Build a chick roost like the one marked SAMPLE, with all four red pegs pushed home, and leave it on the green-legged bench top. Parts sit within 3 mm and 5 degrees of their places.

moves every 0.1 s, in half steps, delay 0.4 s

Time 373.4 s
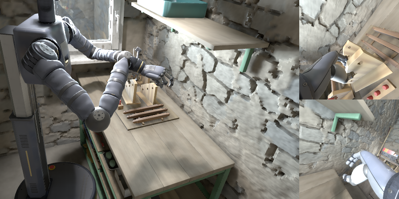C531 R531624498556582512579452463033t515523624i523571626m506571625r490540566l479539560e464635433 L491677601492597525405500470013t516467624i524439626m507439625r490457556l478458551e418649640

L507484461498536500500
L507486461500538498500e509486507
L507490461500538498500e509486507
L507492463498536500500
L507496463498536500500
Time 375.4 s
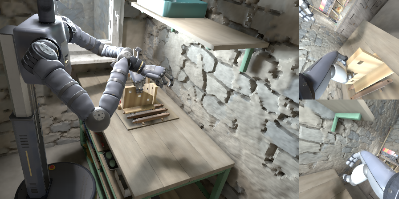C531 R531624498556582512579452463033t515523624i523571626m506571625r490540566l479539560e464635433 L501669558524597511456501590013t516467624i524439626m507439625r490457556l478458551e434641638

L509498463500536500500
L509498463498536500500
L509496463498538498500
L509496463500538498500
L509498465500536500500
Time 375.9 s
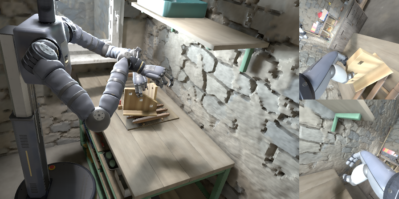C531 R531624498556582512579452463033t515523624i523571626m506571625r490540566l479539560e464635433 L504669548526597502490501600013t516467624i524439626m507439625r490457556l478458551e442639632

L509500463500536500500
L509502463500536500500
L509502463500536500500
L507506465500536500500
L509510465500536500500
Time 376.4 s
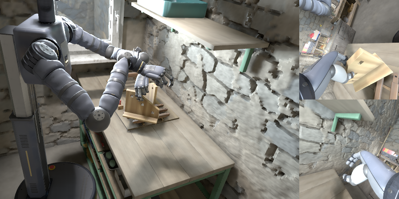C531 R531624498556582512579452463033t515523624i523571626m506571625r490540566l479539560e464635433 L507670538525597492525502597013t516467624i524439626m507439625r490457556l478458551e451638622

L509514465500534500500
L509518465500534500500
L509526465500534498500
L509530465500534498500
L509534467500534500500
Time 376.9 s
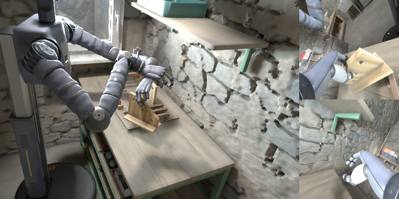C531 R531624498556582512579452463033t515523624i523571626m506571625r490540566l479539560e464635433 L509672527520597484557502582013t516467624i524439626m507439625r490457556l478458551e459636607

L509540467500534500500
L507546467500532500500e515468414
L506546471500528500500e513460411
L505540484500518498500e506472427
L504532494500508498500e500486448
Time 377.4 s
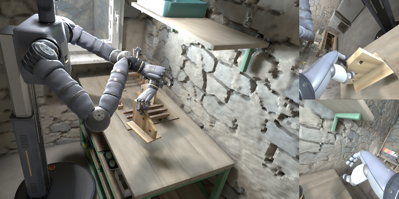C531 R531624498556582512579452463033t515523624i523571626m506571625r490540566l479539560e464635433 L512681517514597478580502560013t516467624i524439626m507439625r490457556l478458551e465633589

L502518500e500494472
Le501498492
hold
hold
L500508504500502498500
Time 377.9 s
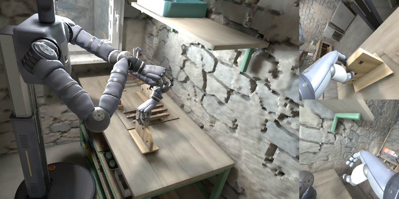C531 R531625498556582512579452463033t515523624i523571626m506571625r490540566l479539560e463635433 L513692512509596475590502544013t516467624i524439626m507439625r490457556l478458551e467626568

L499518508
L499518508
L498512504
hold
L500502500500502500500
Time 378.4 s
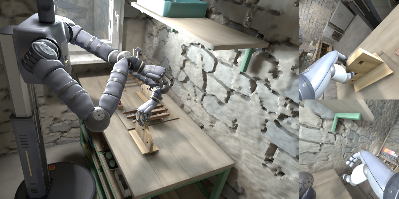C531 R531624498556582512579452463033t515523624i523571626m506571625r490540566l479539560e463635433 L513694513510596475590502543013t516467624i524439626m507439625r490457556l478458551e466626566

L500502500t503485496m499505499
L500502500500500500500
hold
Lt502489497i498507498m500504499
L498504500t501496499i499502499m500501499
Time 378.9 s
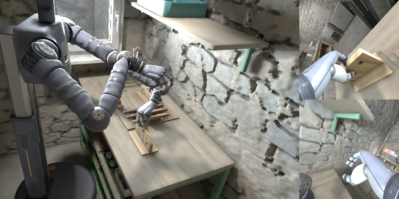C531 R531624498556582512579451463033t515523624i523571626m506571625r490540566l479539560e463635433 L513696513510596475591502542013t515468624i524440625m507439625r490457556l478458551e466626564

Lt500501500i500499500m500499500
Lt500502500i501498500m500498500
Lt500503500i501497500m500497500
L500500500t500504500i500496500m500496500
Lt500507500i500492500m500493500r500500503l500501502
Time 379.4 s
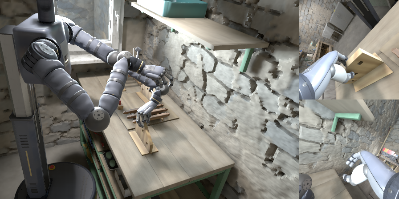C531 R531624498556582512579451463033t515523624i523571626m506571625r490540566l479539560e463635433 L513696513510596475590502543015t515469624i524439625m506439625r490457556l478458551e466626564

Lm500494500r500501504l501502505
Li500495500r500502507l500501504
Lr500501504
Lr500499503l500500502
Lr500500502
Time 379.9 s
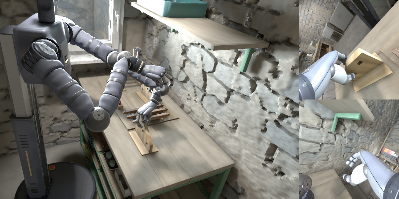C531 R531624498556582512579452463033t515523624i523571626m506571625r490540566l479539560e463635433 L513697513510596475590502543028t515475625i524432626m506432625r490458558l478459553e466626563

Lr500500502
Ll500500502
Lr500500502
Lr500501501
Lr500501501
Ll501501501
L500498500
L498484504
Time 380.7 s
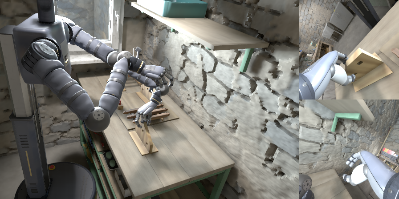C531 R531624498556582512579452463033t515523624i523571626m506571625r490540566l479539560e463635433 L513697513510596475590502543033t515477625i524429626m506430625r490459565l478460559e466626563

L497466510
L495452516e516492573
L493444519498498500500e514488571
L492444529498490500500
L491448539496480500500
L492462547492472499500
L494478549492466499500
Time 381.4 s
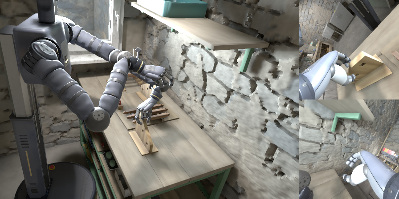C531 R531625498556582512579452463033t515523624i523571626m506571625r490540566l479539560e463635433 L513690515510596475590501543033t515477625i524429626m506430625r490460566l479461560e468626574

L494484551492466499500
L494484549492466497500
L494486549492464497500
L494486549492464499500
L494488549492466499500e458502574
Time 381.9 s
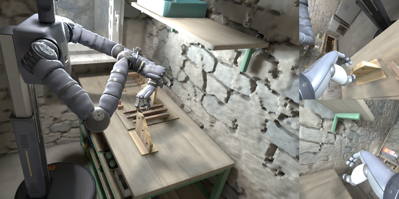C531 R531624498556582512579452463033t515523624i523571626m506571625r490540566l479539560e463635433 L511678526517595474580503560033t515477625i524429626m506430625r490460566l479461560e466627600

L494490549492466497500e456500570
L494494549492464495500e451502566
L494498549494464495500
L494500549494466495500
L494502547494466495500
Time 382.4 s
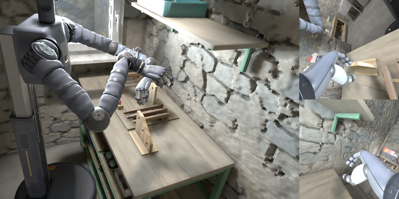C531 R531624498556582512579452463033t515523624i523571626m506571625r490540566l479539560e463635433 L510674539528592474555506583033t515477625i524429626m506430625r490460566l479461560e455630623

L496510546496466494500
L496518546498466494500
L494532545498466494500
L493542543497468492500
L495546541497470492500
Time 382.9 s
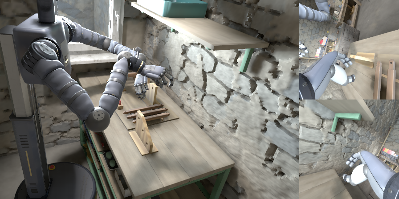C531 R531624498556582512579452463033t515523624i523571626m506571625r490540566l479539560e463635433 L509674553541589480525510596033t515477625i524429626m506430625r490460566l479461560e441630639

L495550539498470494500
L495552537498472494500
L497552538499472492500
L497552538499472492500
L495554537500472494500
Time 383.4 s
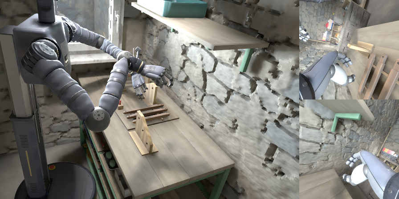C531 R531624498556582512579452463033t515523624i523571626m506571625r490540566l479539560e463635433 L508683566551586492494513599033t515477625i524429626m506430625r490460566l479461560e428632648

L497552534500474494500
L498548530500476494500
L498540526500480496500
L497528518500484496500
L499514510
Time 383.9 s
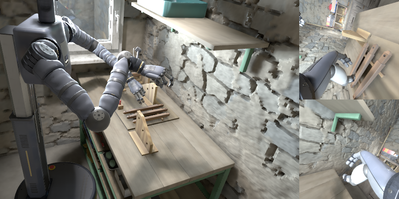C531 R531624498556582512579452463033t515523624i523571626m506571625r490540566l479539560e463635433 L507697576556583505469515594033t515477625i524429626m506430625r490460566l479461560e417640648

hold
hold
hold
R496512500502494504500t500499500i500501500m500501500 L510512501
R494528502503488508500 L520524504
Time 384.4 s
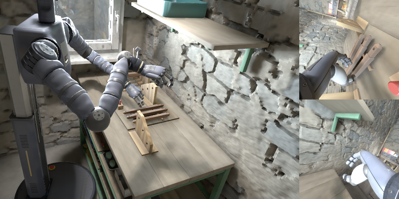C531 R531624498556582512579452463033t515523624i523571626m506571625r490540566l479539560e463635433 L507706583557581513455518587033t515477625i524429626m506430625r490460566l479461560e407650643

R492540501505482510500 L527532506502500500500
R490546501505478512500t500499500 L529536508
R490550503505476514500 L525532506
R490552503507476513500 L516524505
R488552503507478513500 L508512501
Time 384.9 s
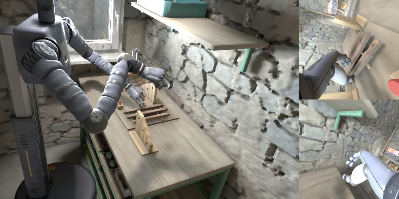C531 R530628499552584517583455467035t515522624i523572626m506572625r490540566l479539560e462636431 L510710584558581514455517588033t515477625i524429626m506430625r490460566l479461560e409651642

R488552503507478513500e471498466
R490552503505476514500
R490552503505476514500
R490552503507476513500
R490552503507476513500
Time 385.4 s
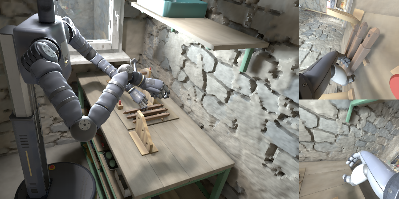C531 R527643500536588531593468484036t515521624i523572626m506572625r490540566l479539560e453639422 L514716585558581514455517588033t515477625i524429626m506430625r490460566l479461560e415651640

R490552503507478513500
R490552503505478514500
R490552505505476514500
R490552505507476513500
R490552505507478513500
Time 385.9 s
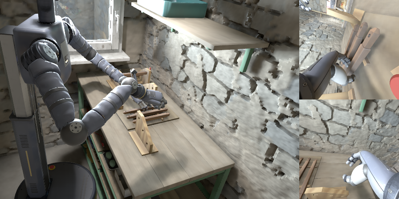C531 R523658502516589542598481505036t515521624i523572626m506572625r490540566l479539560e446638416 L514716585558581514455517588033t515477625i524429626m506430625r490460566l479461560e415652640

R490554503505478514500
R490552505505476514500
R490548505507478511500
R492538505505484510500
R494528502503488508500e509500507
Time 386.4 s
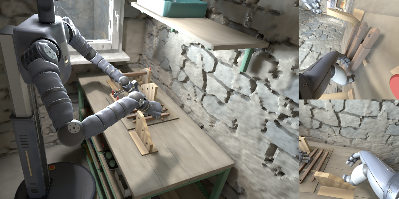C531 R520672503494587548596492525036t515521624i523572626m506572625r490540566l479539560e444638414 L514716585558581514455517588033t515477625i524429626m506430625r490460566l479461560e415652640

hold
R500502500500498500500
R500500500
L500500500
R498502502 Lt500495500i499505500m500504500
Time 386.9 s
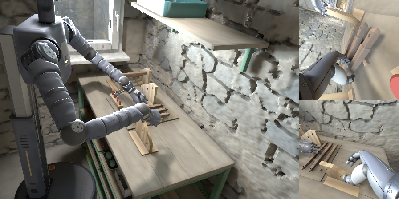C531 R517683504478584550591500541036t515521624i523572626m506572625r490540566l479539560e446639416 L514716585558581514455517588033t515477625i524429626m506430625r490460566l479461560e415651640

R497510508 Li499506500m500505500
R493522515 Lt500495500i500506500m500505500
R491532519 Lt500495500i500506500m500505500
R490538523502498500500 Lt500495500i500506500m500505500
R490540523 Lt500501500i500506500m501500500
R490536521500500500500 Lt500496499i500502499m500502499
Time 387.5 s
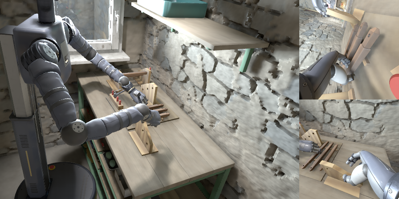C531 R517684505478584550591500541036t515521624i523572626m506572625r490540566l479539560e446639416 L514716585558581514455517588025t515473625i523434626m506433625r490460566l479461560e415651640

R491528519 Lt501490497i499503498m500504498r500500498l500500498
R495522512 Lt502484495i499505497m499506497r500500497l501500497
R497510508 Lt502484496i499507498m499506498r500500497
R498502502 Lt501486496r500500497l501499497
Lm500506498r500500497
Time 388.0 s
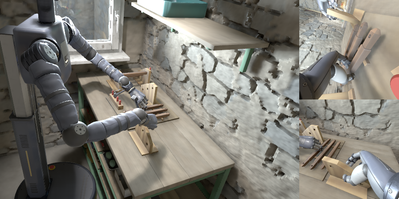C531 R514694511477584550591500542036t515521624i523572626m506572625r490540566l479539560e446644421 L514716585558581514455517588020t515472625i524438626m507436625r490460566l479461560e415651640

Lr500500497l500500498
Lm500507497r500500497l500500498
hold
Lr500499497l500499498
hold
hold
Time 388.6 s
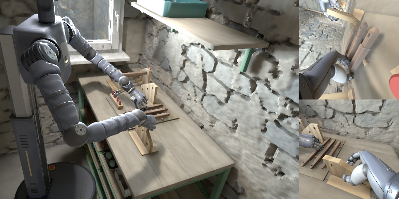C531 R513696513477584550591500542036t515521624i523572626m506572625r490540566l479539560e446646422 L514716585558581514455517588018t515470624i524438626m506436625r490460561l479460555e415651640

Rt500505500i500494500m500495500 Lr499499499l500499499
hold
Rt500505500i500494500m500495500
Rt500504500i500494500m500495500 Lr500499499l500499499
Rt500504500i500494500m500495500
Rt500504500i500493500m500495500
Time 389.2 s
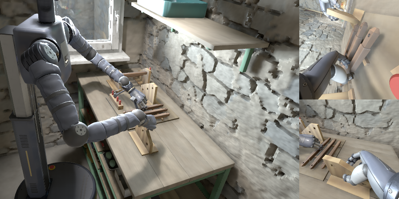C531 R513696512477584550591500542031t515524624i523569626m506569625r490540566l479539560e446646422 L514716585558581514455517588018t515470624i524438626m506437625r490459557l478459552e415651640

Rt500504500i500498499m500495500
Rt500504500m500494500
Rt500501499i500496499m500499499
Rt500506498i499493499m500497498r500500499l500500499
Rt501511497i499491498m500495497r500500497l500500497
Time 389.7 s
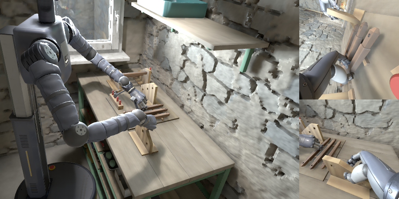C531 R514696512477584550591500542017t515530624i524561626m506562626r490540566l479539560e446646422 L514716585558581514455517588018t515470624i524438626m506437625r490458556l478458551e415651640

Rt501515496i499491497m500494497
Rr500500497l501500497
Ri498491497m500494497r500500497l501501497
hold
Rm499494498r500500497l500500498
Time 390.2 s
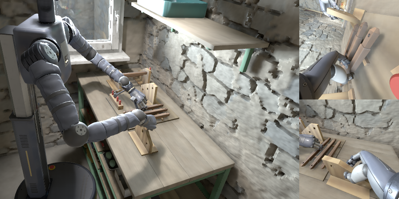C531 R514696513477584550591500542014t515531624i524559626m506560625r490540564l479539558e446646422 L514716585558581514455517588018t515470624i524438626m506437625r490458556l478458551e415651640

Rl500500498
R500502500r500501497l500500498
R500506500
R500508500r499501498l500501498
L500500500
hold
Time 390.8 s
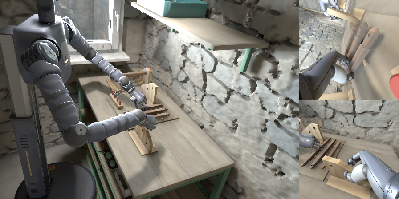C531 R513696513477584550591500542013t515531624i524559626m506560625r491540559l479540553e446646422 L514716585558581514455517588018t515470624i524438626m506437625r490458556l478458551e415651640

Rr500501499l500501499
hold
R498506498 L500492500
L500474500
L500456500
L500444498
L500446500
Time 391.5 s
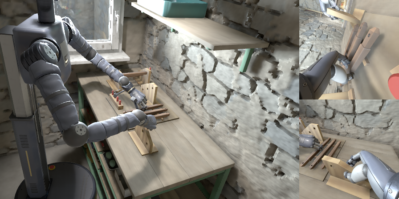C531 R514696513478584550591499542013t515531624i524559626m506560625r490542556l478542551e446646422 L514716585558581514455517588018t515470624i524438626m506437625r490458556l478458551e415651640

L500456500
L502472500
hold
hold
L500500500i498508497m500506498r500499500
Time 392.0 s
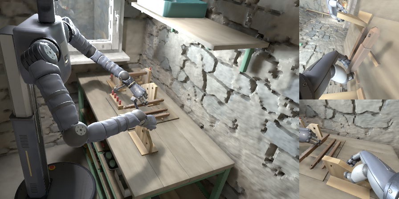C531 R514696513478584550591499542013t515531624i524559626m506560625r490542556l478542551e446646422 L514705585558580514455517588018t515470624i524438626m506437625r490458556l478458551e414648643

hold
Le509486507
Le521468516
Le528460518
Le529460516
